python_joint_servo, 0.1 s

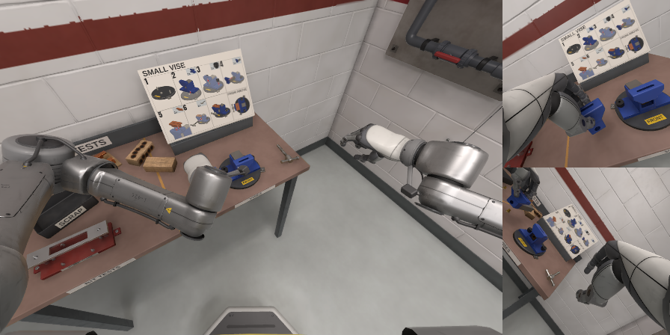R joints 7 77 -29 131 22 -21 29, 566 -299 222, 54 13 -83, 57 68 47, 23, tips 14 23 134, 17 79 135, 7 47 80, -11 43 71. L joints 63 43 -94 136 17 -117 142, 529 128 147, 30 -1 -96, -78 -58 -24, 22, tips 16 -32 134, 24 -71 135, 6 -69 135, -12 -68 131. Torso joints 729. Base. Camera 134 -1 660, 64 -1 -76, -1 -100 0
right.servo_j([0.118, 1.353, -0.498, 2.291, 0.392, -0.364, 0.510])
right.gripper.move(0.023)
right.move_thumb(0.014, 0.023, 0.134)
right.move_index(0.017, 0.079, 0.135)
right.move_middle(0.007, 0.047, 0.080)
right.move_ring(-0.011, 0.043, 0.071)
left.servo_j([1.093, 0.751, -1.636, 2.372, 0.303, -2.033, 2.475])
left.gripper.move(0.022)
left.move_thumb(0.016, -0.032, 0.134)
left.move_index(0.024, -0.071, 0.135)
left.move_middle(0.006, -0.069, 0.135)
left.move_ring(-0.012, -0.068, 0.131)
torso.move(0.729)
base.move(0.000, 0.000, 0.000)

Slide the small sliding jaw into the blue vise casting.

right.servo_j([0.114, 1.354, -0.495, 2.292, 0.391, -0.361, 0.510])
right.move_index(0.016, 0.078, 0.135)
right.move_middle(0.006, 0.047, 0.080)
left.servo_j([1.257, 0.612, -1.780, 2.361, 0.448, -2.038, 2.665])
left.gripper.move(0.007)
left.move_thumb(0.021, -0.074, 0.113)
left.move_index(0.023, -0.047, 0.126)
left.move_middle(0.006, -0.058, 0.130)
left.move_ring(-0.011, -0.061, 0.129)
